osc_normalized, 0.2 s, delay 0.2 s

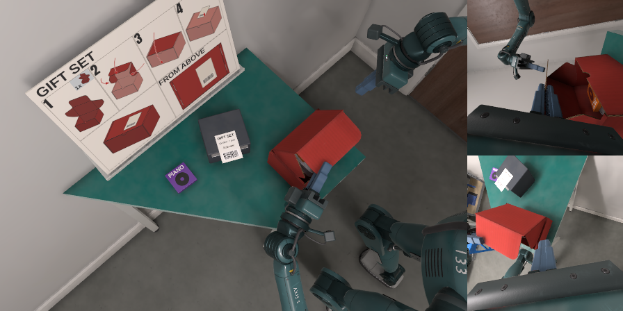R 454 -193 215, 27 33 -90, 43 -88 -20, 0. L 412 11 176, 15 -98 11, 37 -5 -93, 5. Base. Camera 398 347 1045, 21 -25 -94, -78 -63 -1

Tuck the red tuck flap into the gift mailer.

[0.039, 0.106, -0.036, 0.000, 0.000, 0.000, 0.98, 0.016, -0.019, -0.089, 0.026, 0.240, 0.009, 0.21, 0.000, 0.000, 0.000]
